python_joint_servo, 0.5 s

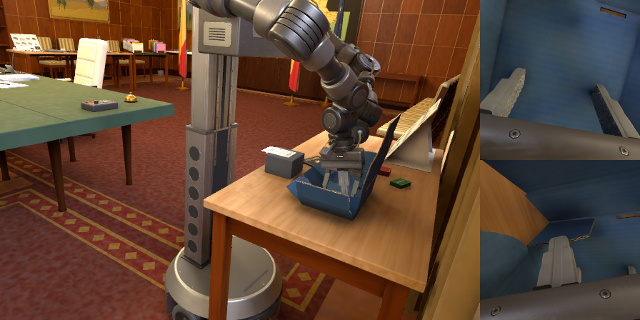R joints 76 17 -119 88 -49 -25 62, 525 -141 86, 25 3 -97, -96 -10 -25, 0. L joints 58 4 -104 65 -41 -12 59, 476 -42 18, 4 -38 -93, -99 -11 0, 80. Torso joints 897. Base. Camera 781 -1012 469, -55 76 -35, 79 61 7
right.servo_j([1.318, 0.293, -2.082, 1.532, -0.858, -0.439, 1.090])
right.gripper.move(0.000)
left.servo_j([1.004, 0.066, -1.815, 1.126, -0.708, -0.207, 1.035])
left.gripper.move(0.080)
torso.move(0.897)
base.move(0.000, 0.000, 0.000)

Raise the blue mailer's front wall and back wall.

right.servo_j([1.308, 0.289, -2.087, 1.507, -0.845, -0.432, 1.075])
left.servo_j([1.197, 0.144, -1.763, 1.573, -1.121, -0.352, 1.434])
left.gripper.move(0.060)
